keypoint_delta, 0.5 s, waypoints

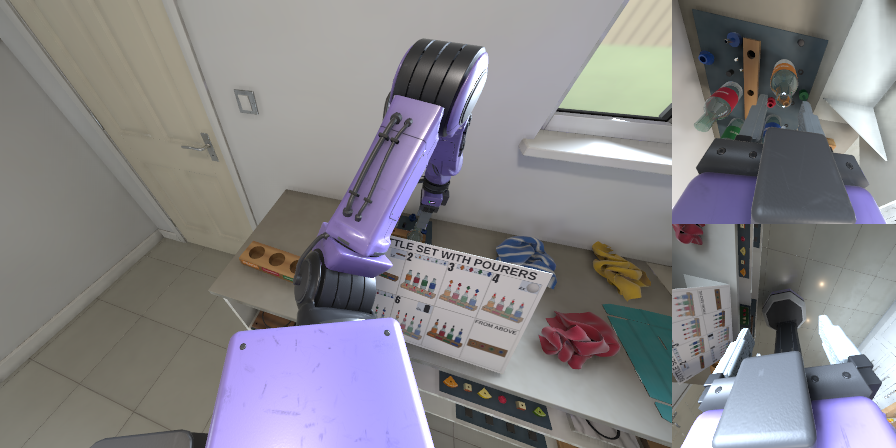R 438 270 -115, 0 100 0, 9 0 -100, 94. L 277 506 517, 0 100 0, -30 0 -95, 46. Base. Head 85 46. Camera 703, 0 72 70, 100 0 0

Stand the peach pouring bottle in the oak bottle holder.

R500500500 L500529501501501499501501499 B500500500 E499500
